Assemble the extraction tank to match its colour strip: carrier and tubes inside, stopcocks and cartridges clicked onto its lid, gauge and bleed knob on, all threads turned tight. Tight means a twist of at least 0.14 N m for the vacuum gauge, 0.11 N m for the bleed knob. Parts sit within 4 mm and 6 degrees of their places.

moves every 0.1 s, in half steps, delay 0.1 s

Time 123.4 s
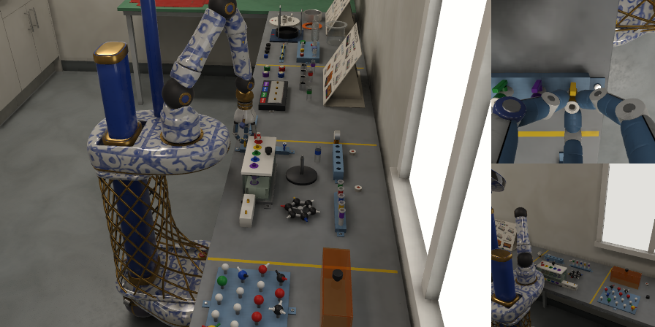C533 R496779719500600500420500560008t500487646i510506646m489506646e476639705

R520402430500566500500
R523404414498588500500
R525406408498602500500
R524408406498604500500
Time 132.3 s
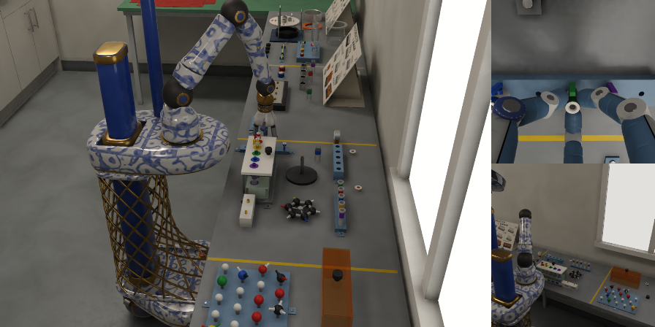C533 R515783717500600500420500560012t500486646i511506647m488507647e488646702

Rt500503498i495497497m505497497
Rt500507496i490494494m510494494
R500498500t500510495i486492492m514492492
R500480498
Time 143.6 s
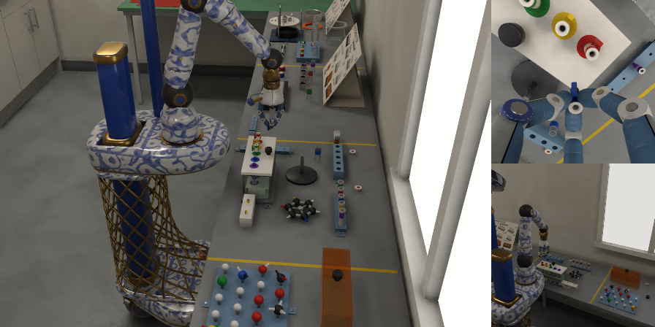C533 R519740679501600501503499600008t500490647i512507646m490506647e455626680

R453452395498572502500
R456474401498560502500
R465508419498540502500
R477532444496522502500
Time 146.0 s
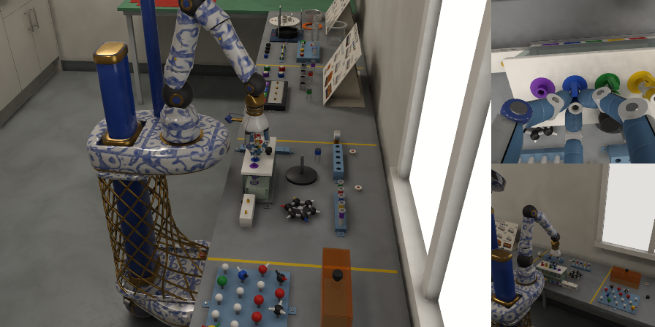C533 R505750649501600501565499576008t500490647i512507646m489507647e457626674

hold
hold
R500504500
R500510500
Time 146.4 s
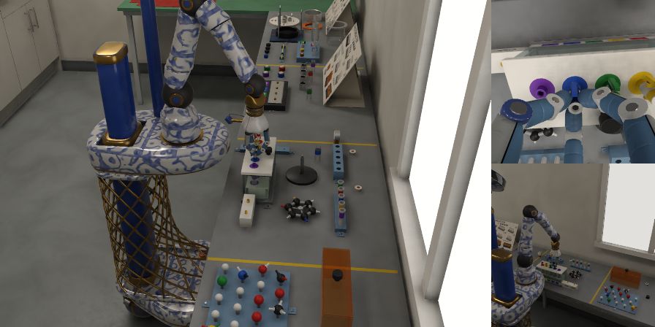C533 R505751649501600501565499576008t500490647i512507646m489507647e458627674

R500514500
R500514500i489493494
R500518500t501509496i488493494m512493494
R500522502t500511495i488492494m513492493
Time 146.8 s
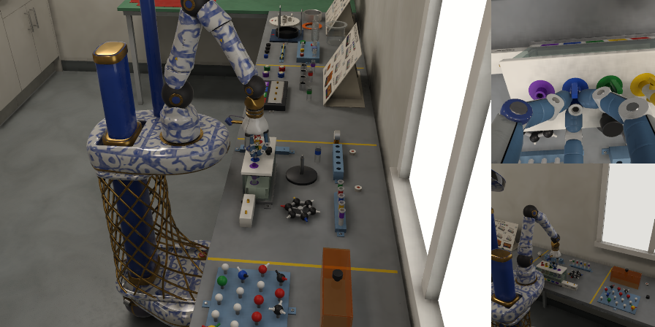C533 R505752649501600501565498576007t500491646i512507645m490506646e459627674

R498524502t500511494i487492493m514491492
R498526502m513492493
R498526502
R498526502
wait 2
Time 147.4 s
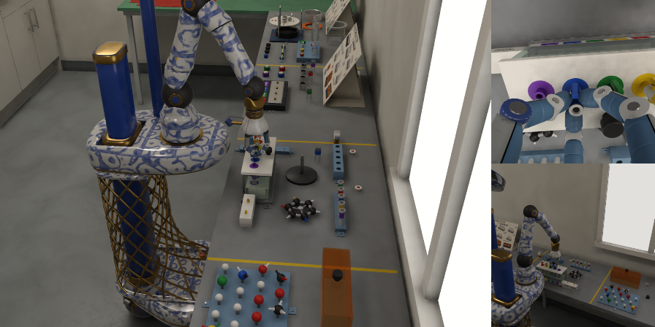C533 R505752649502600501565498576007t500491646i513507645m491506645e459627674

R498512502
R498502502
R500496502
R500494502
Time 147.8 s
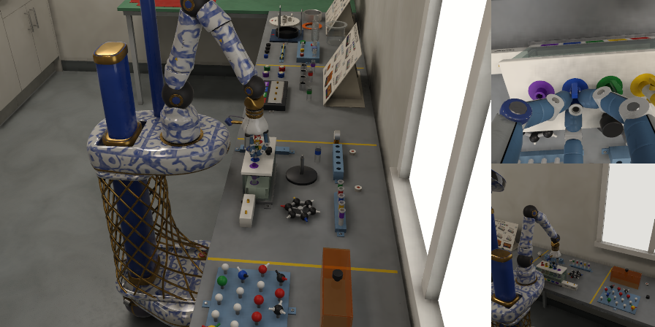C533 R505752649501600501565498576007t500491646i512507645m490506646e458627674

R500494500t500510495i489493494m512493493
Rt500511495i488492494m513492492
Ri487492493m514492491
hold
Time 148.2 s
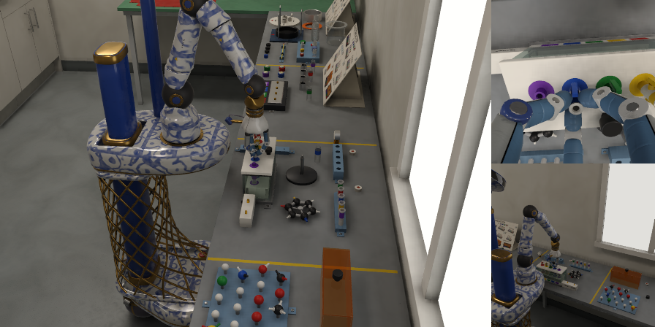C533 R505751649501600501565499576007t500491646i512507646m490506646e458627674

Rt500508496i490493495m511494494
Rt500503498i496498498m504498498
Rt500499500i500501500m500501500
Rt500499500i501501500m499501500
Rt500499500i501501500m499501500
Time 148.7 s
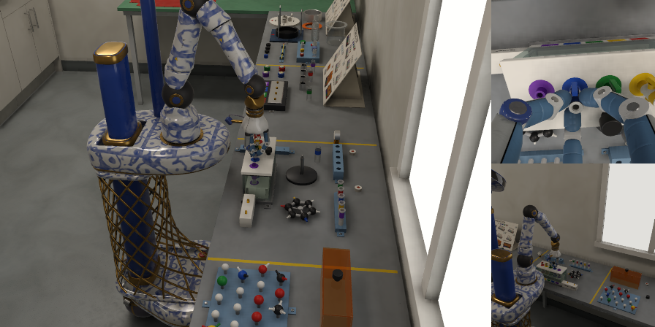C533 R505751649501600501565499576011t500489647i513508647m488506647e458627674

Rt500498499i502501499m499501499
Rt500493499i505502499m496503499
Rt500491500i506503500m494504500
Ri504502500
Ri501500500
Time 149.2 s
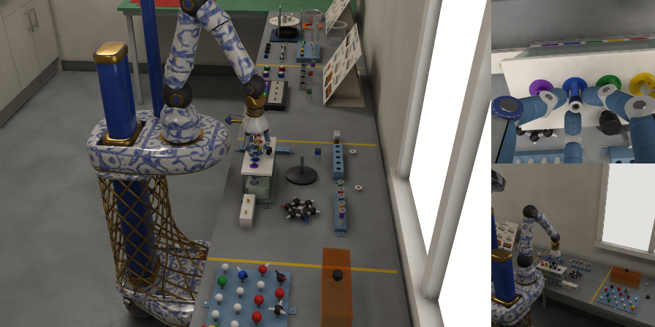C533 R505751649501600501565499576021t500483646i518510646m485509646e458627674

R500496500i499499500
R500476500
R500452504500498500500
R500436524500492500500
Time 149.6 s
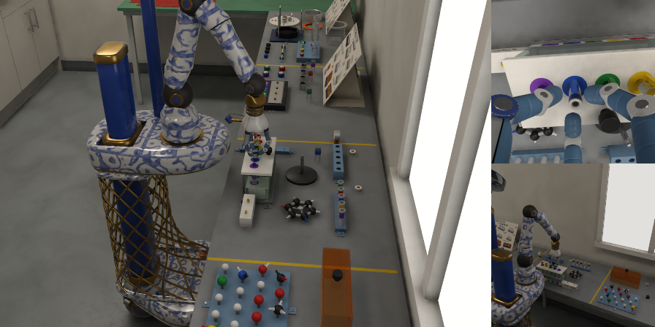C533 R505749649501600501565499576026t500479647i518511646m482510647e455626674

R500436550500482500500
R499464584500458500500
R499496612500436500500
R500522622500424500500
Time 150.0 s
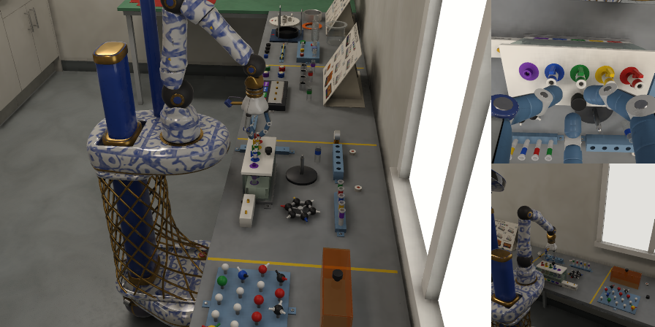C533 R505737660501600501551499586026t500479647i518510646m482510647e442624675

R500538622500418500500
R500550620502416502500
R499556616502416500500
R499564612502416500500
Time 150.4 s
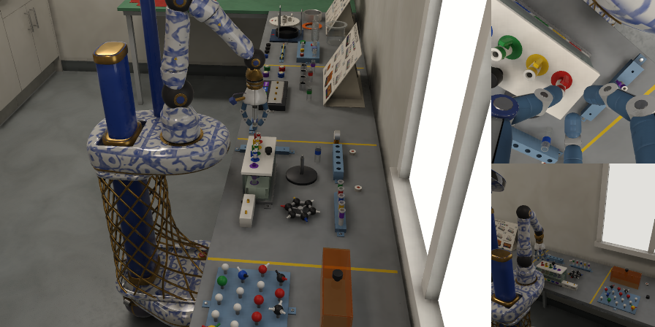C533 R505744687500600500493500600026t500479647i518510646m482510647e447625679

R499574606502418500500
R502588594502422500500e586534567
R500598578502430500500e590546573
R498598554502452500500e585552563
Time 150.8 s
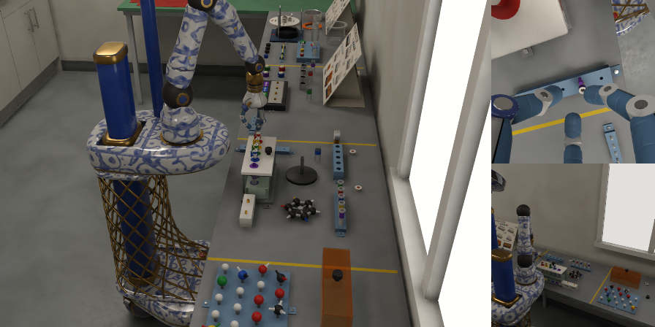C533 R505760710500600499437501577026t500479647i518510646m482510647e465630692

R498592530502474500500e576554550
R499574512e557546535
R498554502e540534523
R500528498e521518512
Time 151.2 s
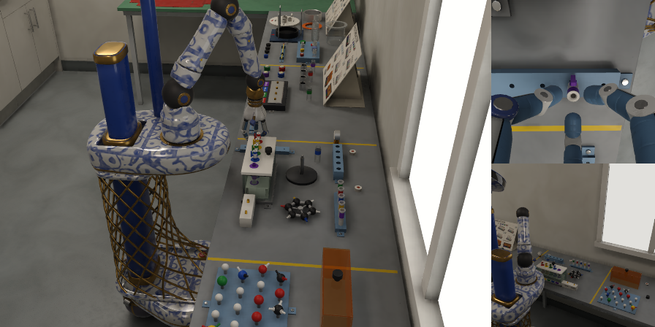C533 R506780719500600499420500560026t500479647i518510646m482510647e481641703

R500508498502500500500e506506503
hold
hold
Rt500503500i498499501m503498500
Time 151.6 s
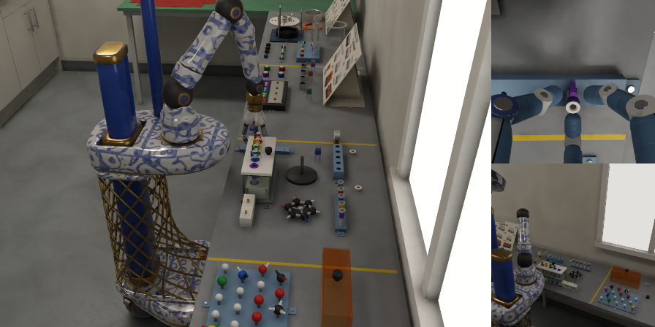C533 R505783718500600500420500560026t500479647i518510646m482510647e483643705

Rt500506500i496498501m505497500
Ri496498500m505497500
Rt500506500i495497500m505497500
Rt500506500i495497500m505497500
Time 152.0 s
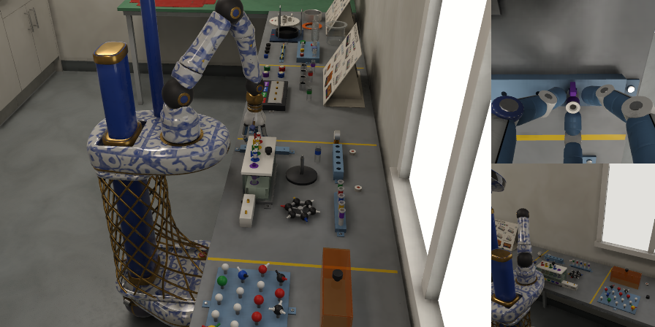C533 R505783718500600500420500560017t500484647i515509647m485508647e483643705

Rt500506500i495497500m505497500
Rt500501499i494497499m501499499
Rt500504497i494497496m507496496
Rt500509495i490494493m512493493
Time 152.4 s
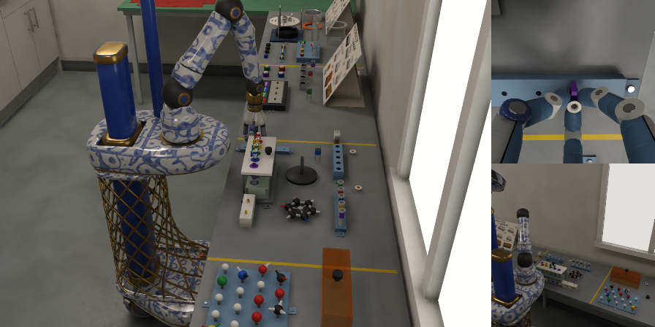C533 R505783718500600500420500560010t500488648i512507648m488507648e483643705

hold
R500496500m511494494
R500474498
R500446494500502500500
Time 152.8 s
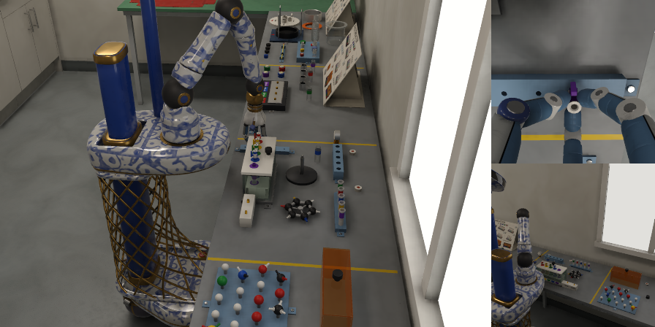C533 R505783718500600500420500560008t500489646i511507647m489506647e483643705

R500414480500512500500
R501390464500528500500i489493494m511494494
R501388440500546500500t500509496i488493494m513493493
R499396420498562500500t500510495i487492493m514492492
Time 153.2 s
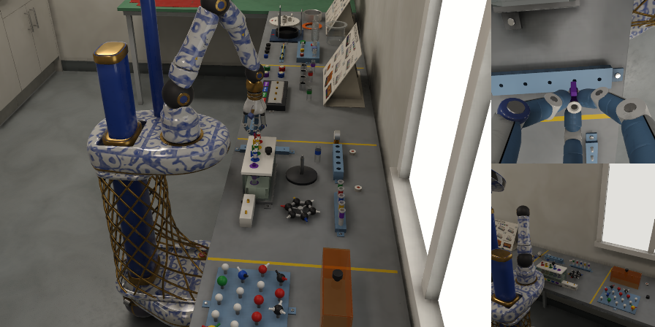C533 R505762712501600501430500571008t500489646i511506646m489506647e463629690

R500410406498568502500t500511495i486492492
R501418396500570502500
R501428386498572500500i485492491
R500436380498574500500
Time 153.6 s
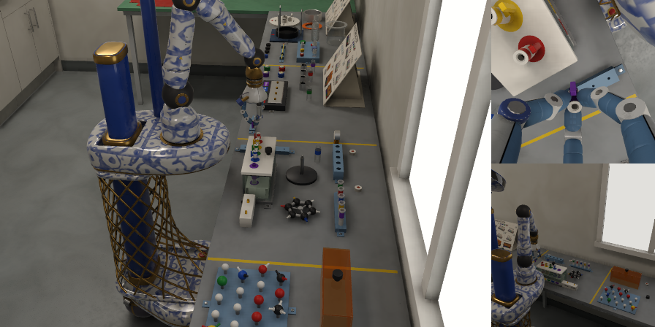C533 R505745694501600501467499594008t500489647i512506647m490506647e448625680

R502442377498574502500
R502448375498572502500
R502458371498570502500
R502472371498566502500
